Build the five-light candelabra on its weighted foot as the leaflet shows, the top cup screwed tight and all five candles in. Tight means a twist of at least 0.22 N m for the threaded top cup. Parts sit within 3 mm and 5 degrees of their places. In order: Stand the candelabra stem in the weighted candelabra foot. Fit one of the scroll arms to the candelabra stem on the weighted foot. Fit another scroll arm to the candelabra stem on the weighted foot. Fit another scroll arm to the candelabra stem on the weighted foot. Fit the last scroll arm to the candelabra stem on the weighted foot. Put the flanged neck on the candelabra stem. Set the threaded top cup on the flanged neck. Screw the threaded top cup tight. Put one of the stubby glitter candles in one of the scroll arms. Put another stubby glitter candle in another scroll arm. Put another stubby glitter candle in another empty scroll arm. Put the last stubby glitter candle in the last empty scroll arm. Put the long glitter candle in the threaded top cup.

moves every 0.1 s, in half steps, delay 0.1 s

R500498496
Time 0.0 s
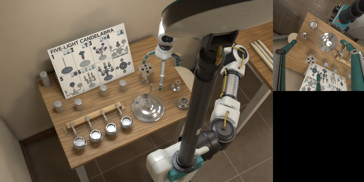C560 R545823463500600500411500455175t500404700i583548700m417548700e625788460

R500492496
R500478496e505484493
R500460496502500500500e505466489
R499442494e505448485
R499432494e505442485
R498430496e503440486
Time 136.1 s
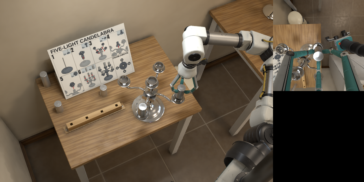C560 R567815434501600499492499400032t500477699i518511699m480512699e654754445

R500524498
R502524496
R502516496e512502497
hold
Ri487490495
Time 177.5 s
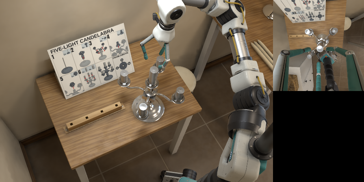C560 R534773446490599496599510491065t500461699i534520699m467520699e611742484

hold
hold
hold
hold
hold
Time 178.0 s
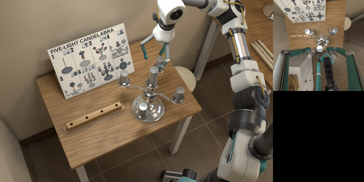C560 R534773446490599496599510491065t500461699i534520699m467520699e611742484

done
